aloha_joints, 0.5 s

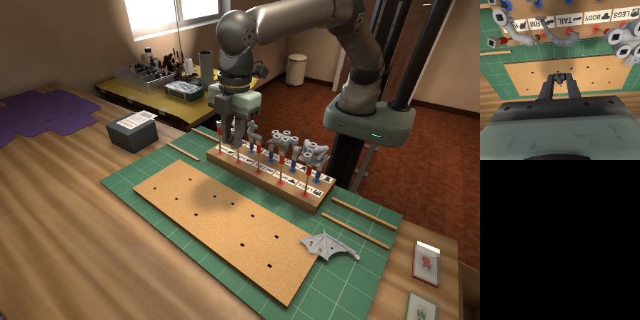R joints 8 51 -12 46 11 79 -13, 723 -151 169, 10 0 -100, 7 100 1, 24. Torso joints 448. Base. Camera 1122 138 491, -66 -44 -61, -56 83 0
[0.140, 0.885, -0.215, 0.799, 0.196, 1.378, -0.225, 0.22, 0.448, 0.000, 0.000, 0.000]

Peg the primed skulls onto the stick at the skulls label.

[0.227, 0.656, -0.224, 1.012, 0.183, 1.405, -0.349, 0.20, 0.448, 0.000, 0.000, 0.000]
